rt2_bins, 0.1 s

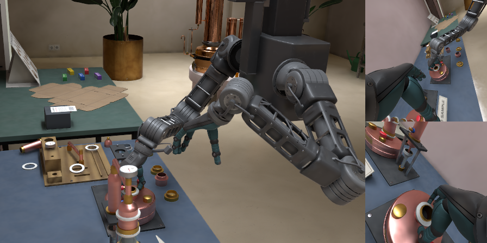R 516 29 87, -2 -8 -100, 94 35 -4, 41, tips 14 9 118, 15 85 117, 6 45 64, -10 43 57. L 390 300 332, 0 -1 -100, -58 82 0, 96, tips 15 12 123, 21 -106 124, 4 -106 125, -13 -107 122. Base. Camera 839 1360 851, -33 -88 -35, -94 33 5

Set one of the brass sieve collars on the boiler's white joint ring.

0 128 128 131 128 128 128 145 128 128 128 128 128 128 128 128 130 128 128 128 128 128 128 128 128 128 0 128 128 128 128 128 128 128 128 128 128 128 128 128 128 128
